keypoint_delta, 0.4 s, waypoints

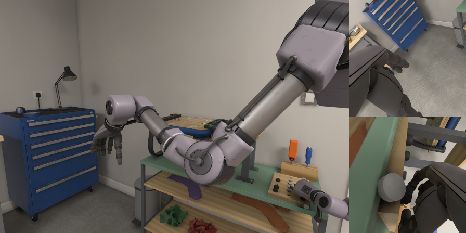R 664 531 893, 56 43 71, -67 -27 69, 10, tips 15 29 109, 22 64 110, 5 43 74, -11 40 66, -27 38 60. L -223 269 666, 0 100 0, 66 0 -75, 96, tips 15 12 123, 26 -105 124, 5 -106 125, -16 -106 122, -40 -102 103. Base. Camera 1263, 0 17 99, 100 -2 0

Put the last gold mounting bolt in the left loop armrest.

R512476515480554468477554478t500499500i500501500m500500500r500500499l500500499 L500500500
